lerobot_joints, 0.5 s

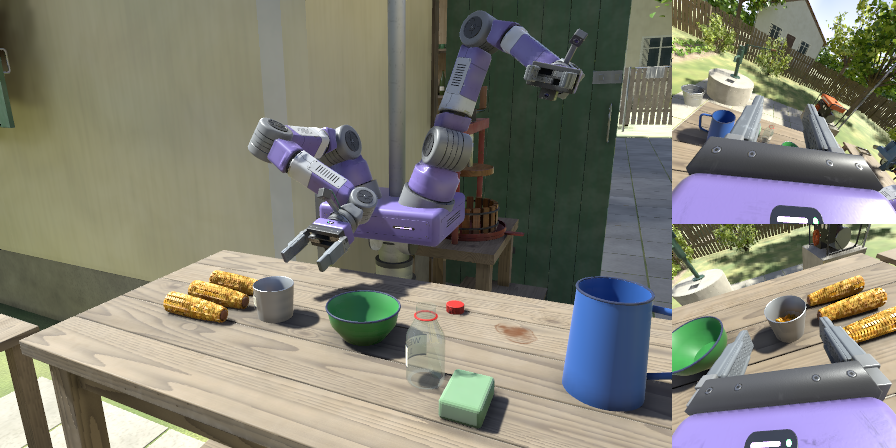R joints 6 75 41 112 27 -94 125, 557 19 896, 93 -17 -34, -18 -98 0, 94. L joints 36 -21 -25 125 90 62 66, 329 455 1257, 100 -5 3, -5 -97 24, 56. Torso joints 194. Camera 1402 572 1252, -84 -47 -27, -48 88 -4
{"right_j1.pos": 5.7, "right_j2.pos": 74.9, "right_j3.pos": 40.8, "right_j4.pos": 111.8, "right_j5.pos": 27.4, "right_j6.pos": -94.3, "right_j7.pos": 125.2, "right_grip.pos": 100, "left_j1.pos": 35.8, "left_j2.pos": -21.3, "left_j3.pos": -25.2, "left_j4.pos": 124.7, "left_j5.pos": 89.8, "left_j6.pos": 61.5, "left_j7.pos": 66.4, "left_grip.pos": 60, "t1.pos": 193.8}

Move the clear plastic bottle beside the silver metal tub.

{"right_j1.pos": 5.8, "right_j2.pos": 76.1, "right_j3.pos": 39.8, "right_j4.pos": 110.8, "right_j5.pos": 26.3, "right_j6.pos": -93.8, "right_j7.pos": 125.7, "right_grip.pos": 100, "left_j1.pos": 29.9, "left_j2.pos": 0.4, "left_j3.pos": -24.5, "left_j4.pos": 117.7, "left_j5.pos": 107.8, "left_j6.pos": 64.9, "left_j7.pos": 47.5, "left_grip.pos": 60, "t1.pos": 193.8}
